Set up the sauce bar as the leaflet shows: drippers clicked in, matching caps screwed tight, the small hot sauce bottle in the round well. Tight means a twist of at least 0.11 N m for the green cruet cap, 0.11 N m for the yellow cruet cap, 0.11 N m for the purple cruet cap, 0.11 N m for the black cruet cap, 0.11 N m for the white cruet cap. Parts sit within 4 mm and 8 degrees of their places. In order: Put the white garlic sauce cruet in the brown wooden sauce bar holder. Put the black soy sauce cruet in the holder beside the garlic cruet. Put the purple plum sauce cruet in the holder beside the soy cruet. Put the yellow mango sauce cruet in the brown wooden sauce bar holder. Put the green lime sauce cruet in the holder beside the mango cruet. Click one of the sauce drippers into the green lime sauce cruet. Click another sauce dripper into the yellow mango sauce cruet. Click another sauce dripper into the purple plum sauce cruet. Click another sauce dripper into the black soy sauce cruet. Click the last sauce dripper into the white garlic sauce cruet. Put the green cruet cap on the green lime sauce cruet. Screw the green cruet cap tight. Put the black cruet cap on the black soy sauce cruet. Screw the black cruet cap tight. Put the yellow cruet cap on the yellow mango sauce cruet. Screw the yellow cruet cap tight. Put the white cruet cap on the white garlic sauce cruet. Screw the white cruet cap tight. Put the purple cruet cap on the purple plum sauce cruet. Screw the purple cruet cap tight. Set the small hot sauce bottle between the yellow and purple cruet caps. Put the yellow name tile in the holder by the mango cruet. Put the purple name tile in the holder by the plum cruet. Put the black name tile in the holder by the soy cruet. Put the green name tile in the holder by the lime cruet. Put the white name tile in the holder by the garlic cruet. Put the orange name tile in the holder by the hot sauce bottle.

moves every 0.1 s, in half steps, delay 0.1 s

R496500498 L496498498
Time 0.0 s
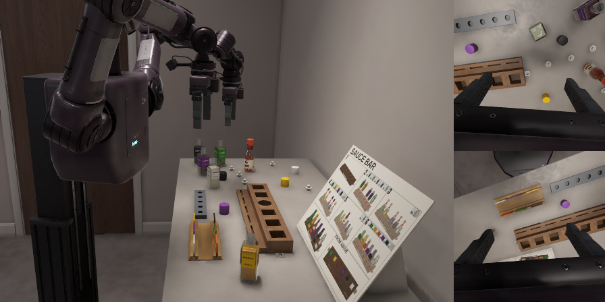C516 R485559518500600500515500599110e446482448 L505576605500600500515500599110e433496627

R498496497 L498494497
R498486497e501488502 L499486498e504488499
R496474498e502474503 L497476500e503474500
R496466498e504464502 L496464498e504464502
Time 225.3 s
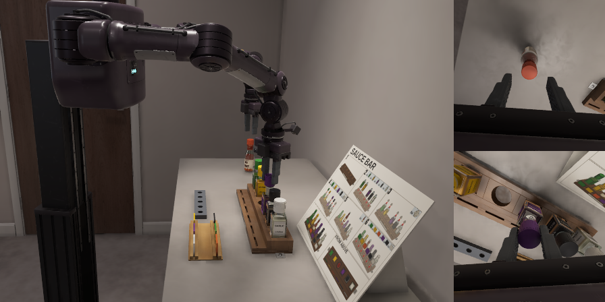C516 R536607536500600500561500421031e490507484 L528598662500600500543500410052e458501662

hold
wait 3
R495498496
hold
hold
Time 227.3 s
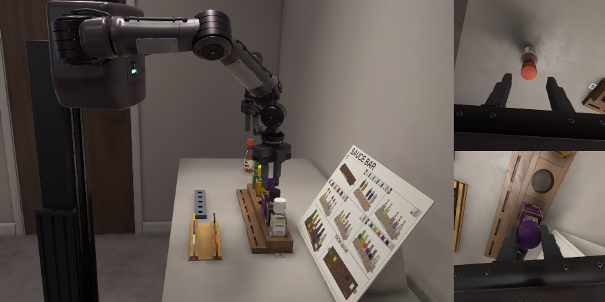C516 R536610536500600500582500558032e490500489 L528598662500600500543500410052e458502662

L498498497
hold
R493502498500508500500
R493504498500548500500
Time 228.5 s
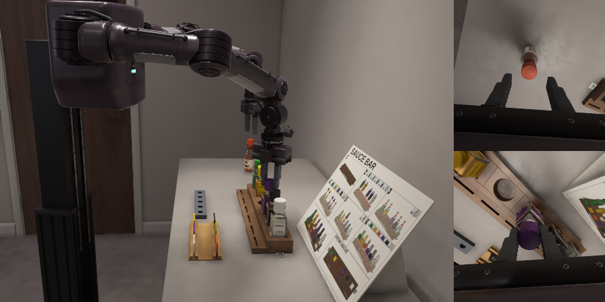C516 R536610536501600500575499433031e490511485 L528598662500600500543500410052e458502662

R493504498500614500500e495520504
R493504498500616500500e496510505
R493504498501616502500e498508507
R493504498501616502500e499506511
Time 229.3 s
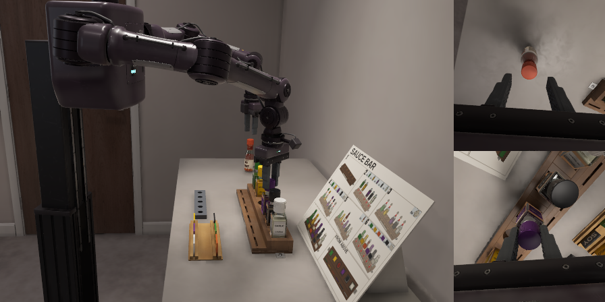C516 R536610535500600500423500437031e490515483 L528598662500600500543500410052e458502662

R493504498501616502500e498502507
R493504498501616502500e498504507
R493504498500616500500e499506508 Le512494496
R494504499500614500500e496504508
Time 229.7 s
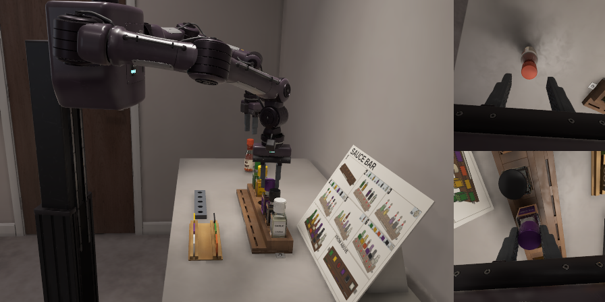C516 R536610535500600500402500518031e490515483 L528598662500600500543500410052e458502662

R494504499501614502500e496506508
R494504499501616502500e497508510
R494504499500616500500e499504511
R494504499500616500500
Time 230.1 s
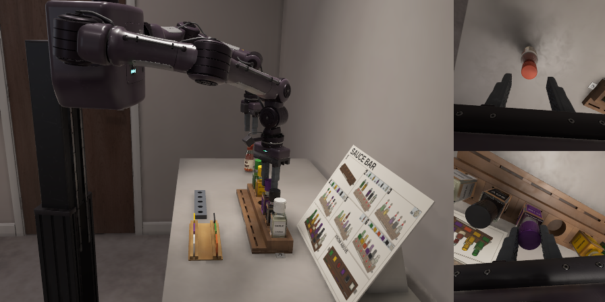C516 R536610536500600500450500587031e490515483 L528598662500600500543500410052e458501662

R494504499500608500510
R495504496502566499500e498514501
R495504496502524499500
R495502496501506502500
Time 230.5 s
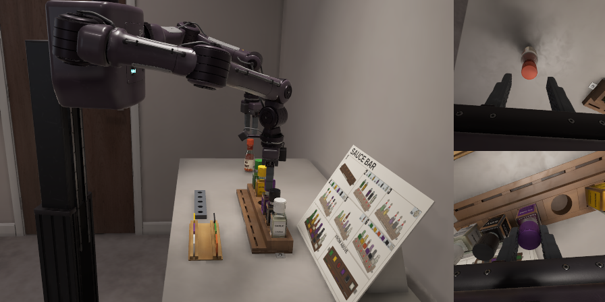C516 R536611536501600500518500598033e489518483 L528598662500600500543500410052e458501662

R496498498501494502500
R496498498500454500500
R496498498500410500500
R496496498500390500500
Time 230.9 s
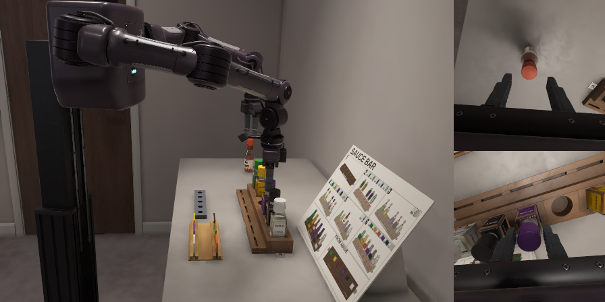C516 R535611536500600500505500600041e489517483 L528598662500600500543500410052e458501662

R498496497500388500500e503472518
R498498497500388500500
R498498497500388500500
R496498498502388499500e502468519
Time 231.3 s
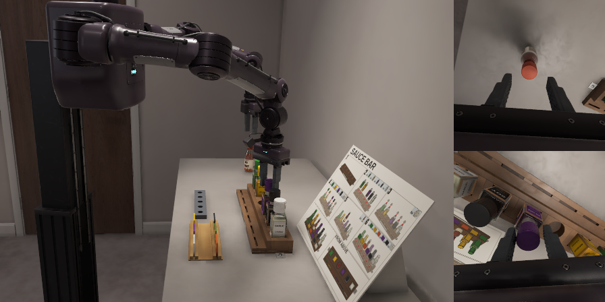C516 R535611536500600500428500570041e490511485 L528598662500600500543500410052e458501662

R496498498502388499500 Le511496494
R498498497500388500500
R496498498500386500500e499486518
R499494498500388500500e501494514
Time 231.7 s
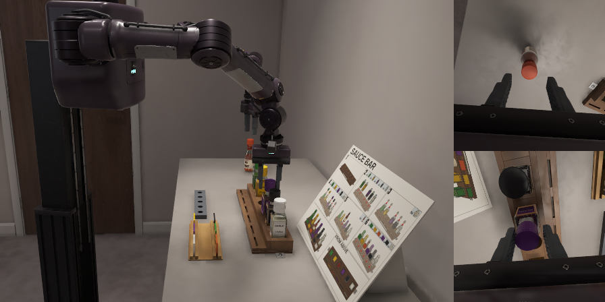C516 R535611536500600500400500491041e490505487 L527598662500600500543500410052e458501662

R498498497500388500500e502506509
R498500497500388500500e500510507
R498498497500388500500e502506509
R496498498500388500500e500506507
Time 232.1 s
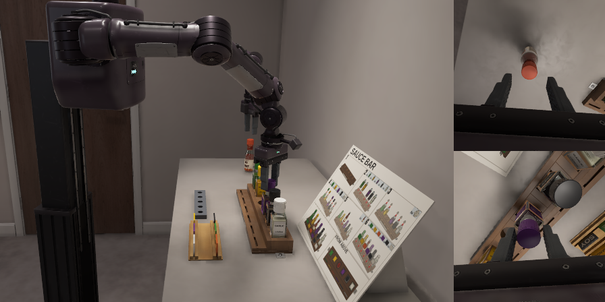C516 R536611536500600500443500418041e490504488 L528598662500600500543500410052e458501662

R496498498502388499500e499504506 Le511500494
R495498496500386500500e500504507
R498496497500386500500e501500512
R496502498500388500500e500506510
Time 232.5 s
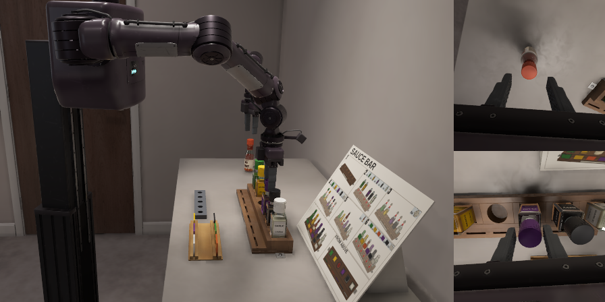C516 R536610536500600500525500403041e490503487 L528598662500600500543500410052e458501662

R499498498502388499500e499504506
R498498497500386500500e503504508
R498496497500388500500e499506508
R496498498500388500500e500502510
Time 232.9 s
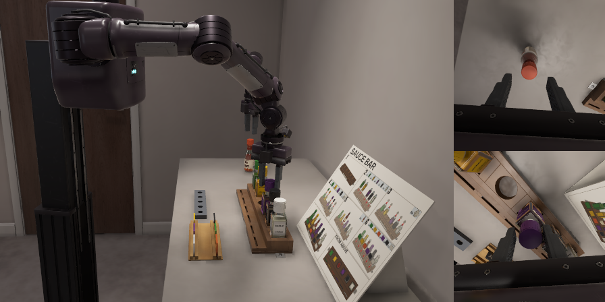C516 R536610536500600500590500456041e490503488 L528598662500600500543500410052e458501662

R498498497500388500500e502504509
R496498498500388500500
R496498498500396500460
R498498497500434500500
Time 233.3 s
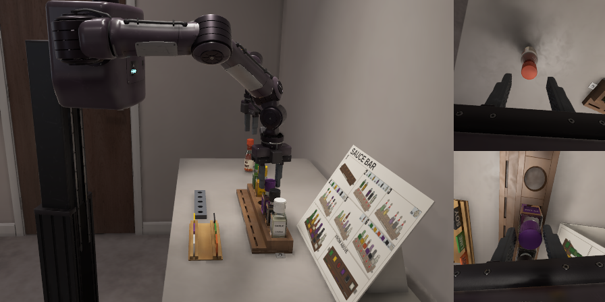C516 R536611536500600500592500540041e490502488 L528598662500600500543500410052e458501662

hold
R498498497
hold
hold
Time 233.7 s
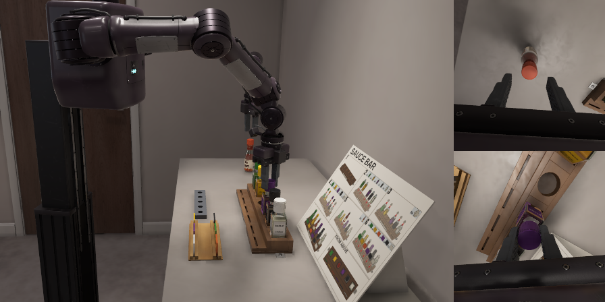C516 R536611536500600500576500565031e490500490 L528598662500600500543500410052e458501662

hold
hold
R496498498500548500500
R496500498500596500500
R496500498500610500500
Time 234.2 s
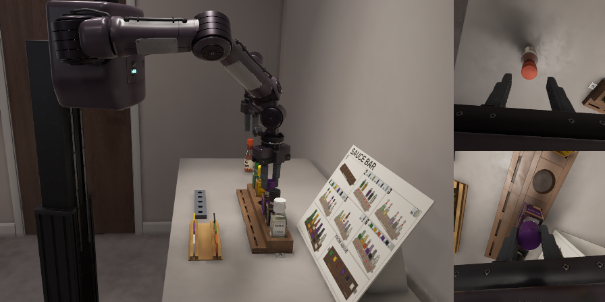C516 R536611536500600500594500533031e490503488 L528598662500600500543500410052e458501662

R495500496500612500500
R495500496500612500500
R495500496500612500500
R495500496500612500500
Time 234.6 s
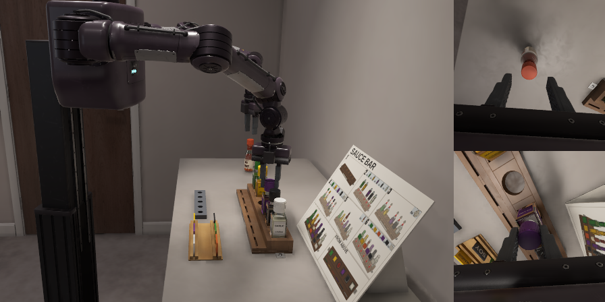C516 R536611536500600500592500460031e490508485 L528598662500600500543500410052e458501662

R495500496500612500500
R495500496501612502500
R495500496501614502500e498520507
R495500496498612501500e498506517
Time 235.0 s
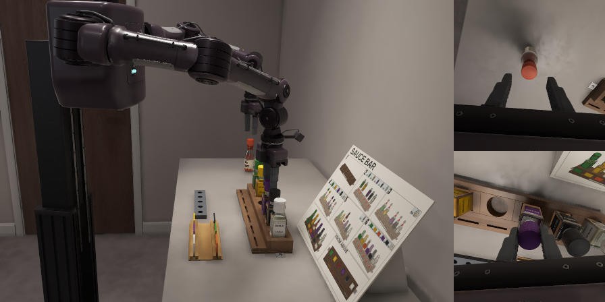C516 R536611536501600501518501402031e490515482 L528598662500600500543500410052e458501662

R493500498498612501500e499504518
R493500498498612501500e498506517
R493500498501612502500e501504514
R493500498501612502500e501502514
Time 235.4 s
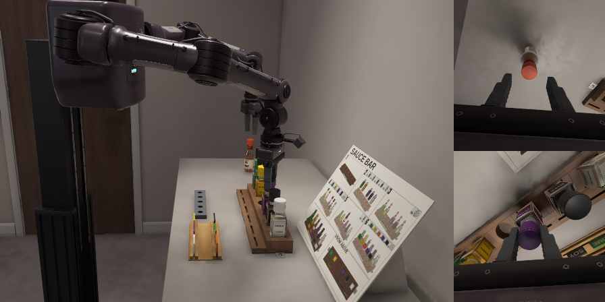C516 R536611536501600500446501416031e489515483 L528598662500600500543500410052e458501662

R493500498501612502500e501506514
R493500498500614503500e499504518
R493500498500614503500e499502518
R493500498501612502500e500506510
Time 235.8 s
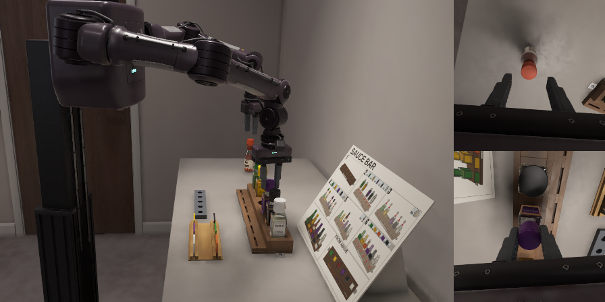C516 R536611536501600500401501487031e489516483 L528598662500600500543500410052e458501662

R493500498501612502500e499506508
R495500496501612502500e500502513
R494500499501612502500e499502516
R494500499501614502500e499506516
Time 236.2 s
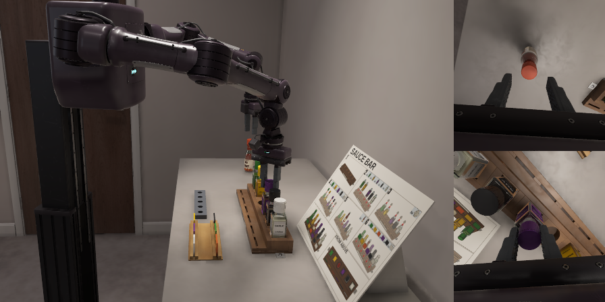C516 R536611536501600500425501567031e489516483 L528598662500600500543500410052e458501662

R494500499501614502500e501504517
R496500498501612502500
R495500496501604502510
R495500496501564502500
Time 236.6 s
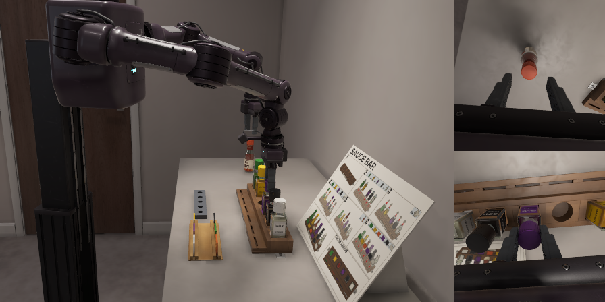C516 R536611536501600500511500599031e489519483 L528598662500600500543500410052e458501662

R495500496501522502500e500500510
hold
hold
hold
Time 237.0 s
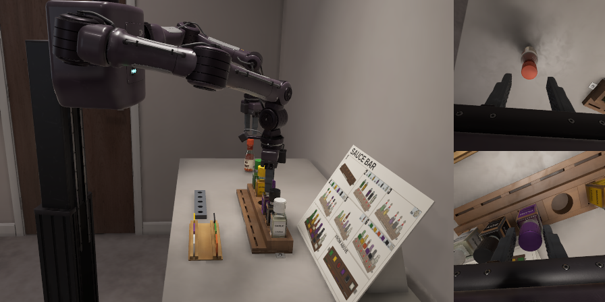C516 R535612536500600500521500598041e489518483 L528598662500600500543500410052e458501662

R498496497500492500500
R498498497500454500500
R496498498500412500500
R496498498500396500500
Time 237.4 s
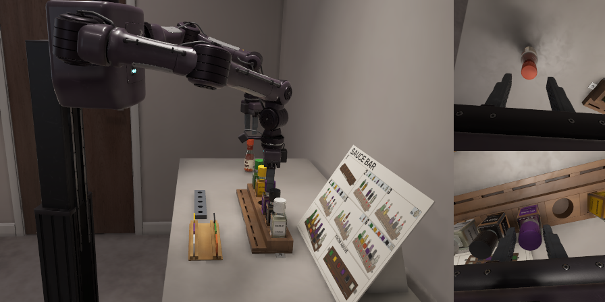C516 R536612535500600500496500600041e489518483 L528598662500600500543500410052e458501662

R496496498500392500500e502472516
R496496498502390499500
R498498497502392499500
R498498497500392500500
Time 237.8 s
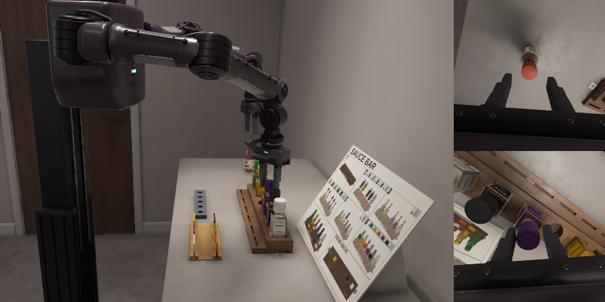C516 R535611536500600500424500565041e490512484 L528598662500600500543500410052e458501662

R497498500500392500500e499472526
R497498500500392500500
R498498497499400498460
R498498497500438500500
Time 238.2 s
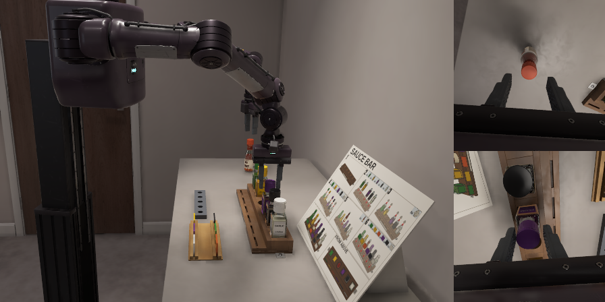C516 R536611536500600500401500488041e490505487 L528598662500600500543500410052e458500662

hold
hold
R495498496
hold
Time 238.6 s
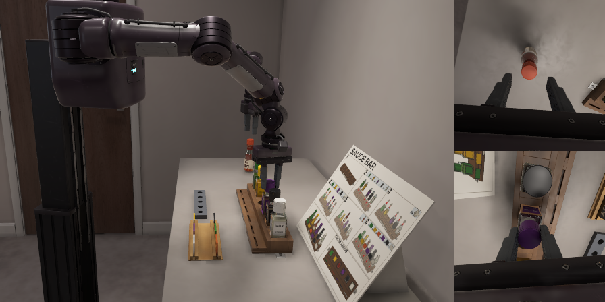C516 R536611536500600500404500471031e490504488 L528598662500600500543500410052e458500662

hold
R495498496500500500500
hold
hold
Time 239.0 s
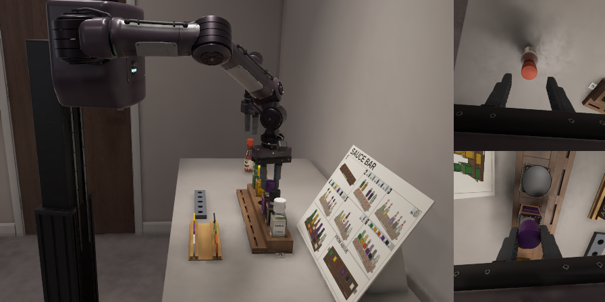C516 R536611536500600500404500470031e490503487 L528598662500600500543500410052e458500662

R496500498500546500500 L496496498
R496502498500592500500 L493494498
R496502498500608500500
R495502496500608500500 L498500497
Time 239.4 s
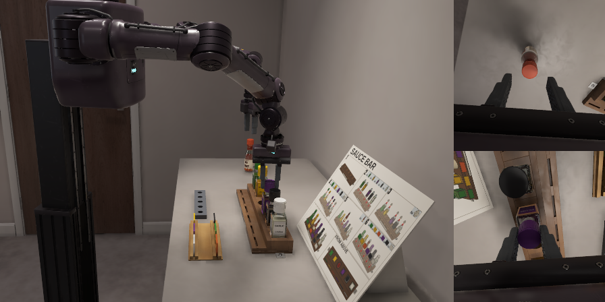C516 R536611536501600500401501514031e490507486 L527598662500600500543500410052e458500662

R495502496501610502500 L499518498
R496502495501610502500 L498538497
R495502496500608500500e499526508 L496546498
R495502496498608501500 L498544497502500499500e520522493
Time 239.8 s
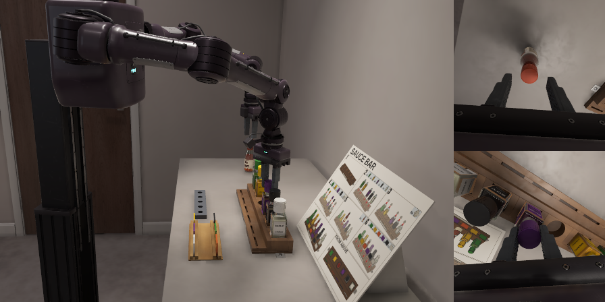C516 R536611536501600500453500588031e490515483 L527605662500600500543500410052e460502661

R495502496500610503500 L496536498e515522493
R493502498500604500500 L496526498
R495500496500566500500 L498512497
L498502497
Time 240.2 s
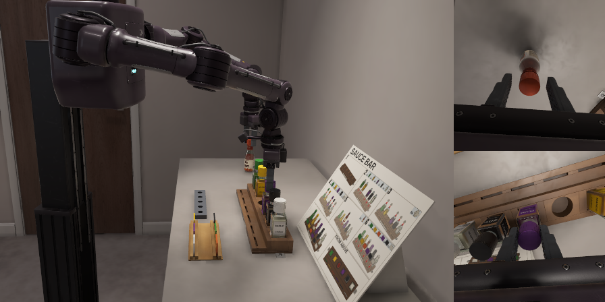C516 R536611536500600500515500599032e489519483 L527611662500600500543500410052e461505660

hold
hold
R498500497499504498513 L496498498500500500460
L496498498500500500460
R498500497500502500500 L498498497500500500460
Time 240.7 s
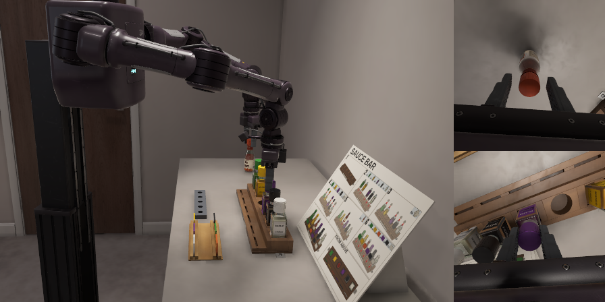C516 R535611536500600500520500598031e489520483 L527612662500600500543500410052e461505660

hold
R498500497 L499496498500500500460
L497496500500500500469
hold
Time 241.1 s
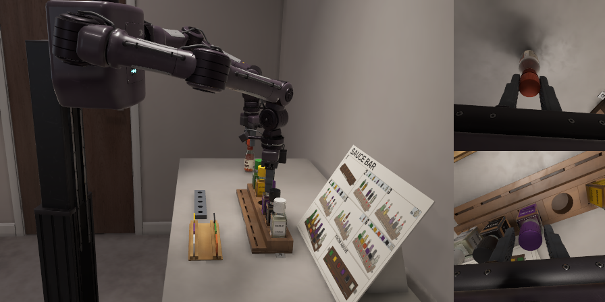C516 R536612535500600500520500598044e489520483 L528612662500600500543500410027e462505660

hold
hold
hold
hold
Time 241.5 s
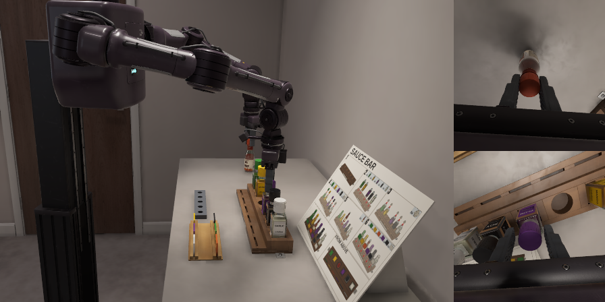C516 R536612536500600500521500598044e489520483 L527612662500600500543500410027e461505660

hold
hold
hold
L496494498
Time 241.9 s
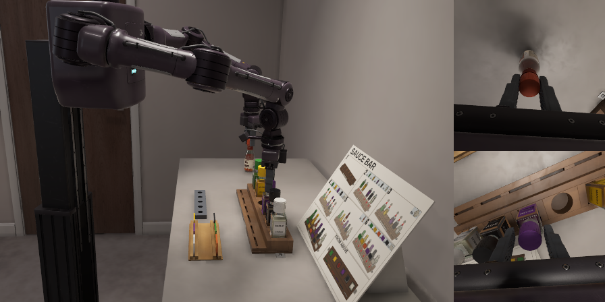C516 R536612536500600500520500598044e489520483 L528612662500600500543500410027e461505660

hold
hold
hold
R495478496500486500500
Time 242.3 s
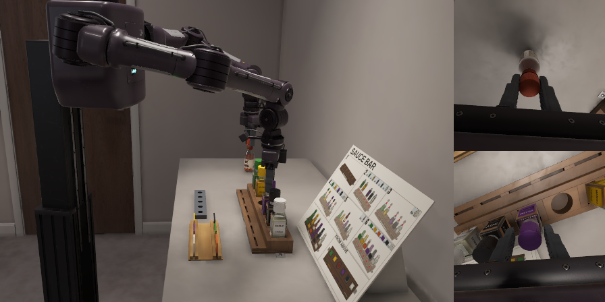C516 R536612536500600500520500598044e489520483 L527611662500600500543500410027e461505660

R495456496500472500500
R496454491500466500500e506460498
R497464482500466500504e504456492
R499478466500466500500e502460483
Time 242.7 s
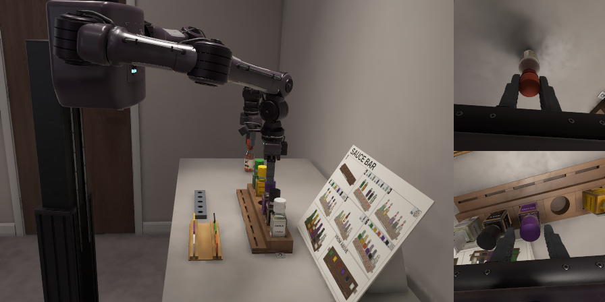C516 R535605535500600500503500600044e490514481 L527611662500600500543500410027e461505660

R499492453500466500506e503470478
R501496446500466500500e499478473
R500500447500466500508e498484474
R501502452500466500500
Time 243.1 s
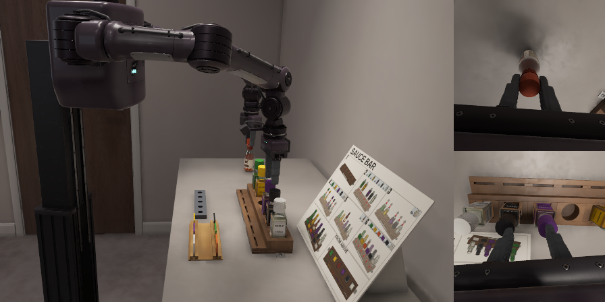C516 R536602526500600499477501597050e490507474 L527611662500600500543500410027e461506660

R500508457500466500500
R499520473500468500500
R497532487500470500500
R498536497500472500500
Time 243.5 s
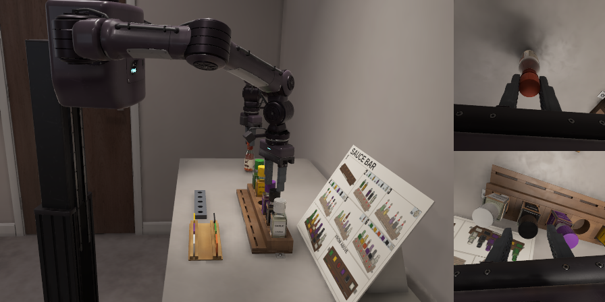C516 R537605518500600500453500588052e489505469 L527611662500600500543500410027e461505660

R496534498500476500500
R496520498500486500500
L498496497
hold
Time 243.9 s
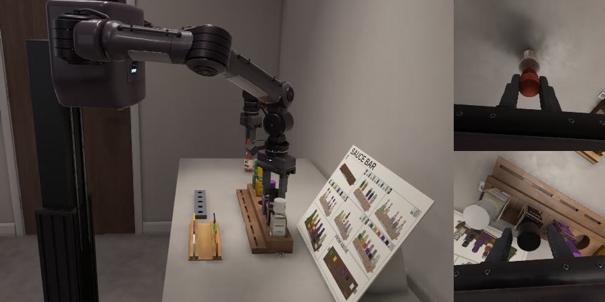C516 R537612518500600500438500579052e489508471 L527611662500600500543500410027e461505660

R496498498502500499460
R496498498502500499460
R498498497500500500460
hold
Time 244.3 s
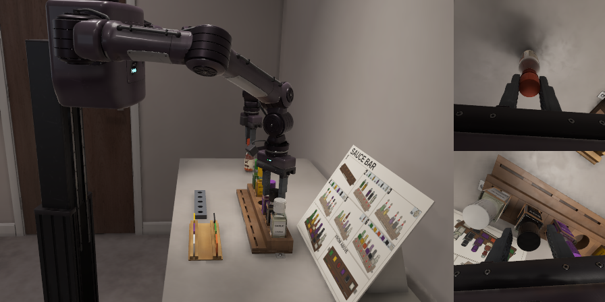C516 R537612518500600500438500579051e489508470 L528611662500600500543500410027e462505660

R496498498500500500464
hold
hold
hold
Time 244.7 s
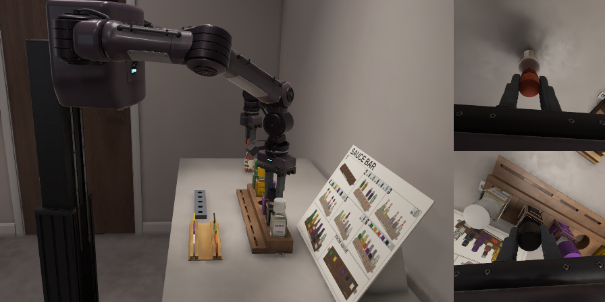C516 R537612517500600500438500579031e489508470 L528611662500600500543500410027e462505660

hold
hold
hold
R496500498500548500500
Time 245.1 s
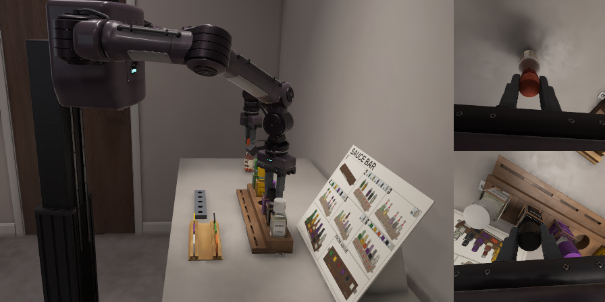C516 R537612517500600500438500578031e489508470 L528611662500600500543500410027e462505660

R496500498500598500500
R495500496500616500500e498532501
R496500498500610500500
R498500497500570500500
